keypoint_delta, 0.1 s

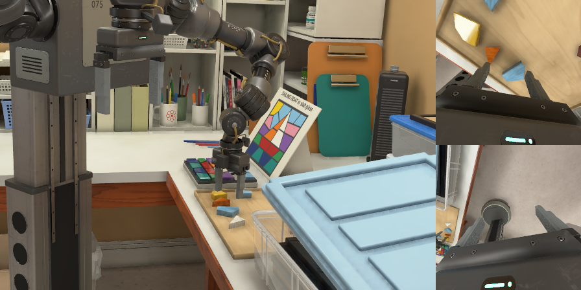R -134 205 1038, 0 100 0, -59 0 -81, 110. L 62 606 1789, 0 100 0, 71 0 -71, 75. Base. Camera 673, 1 25 97, 100 -5 0

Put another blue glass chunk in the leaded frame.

R500500500499501500499501500 L494508469514499517488499485 B500500500
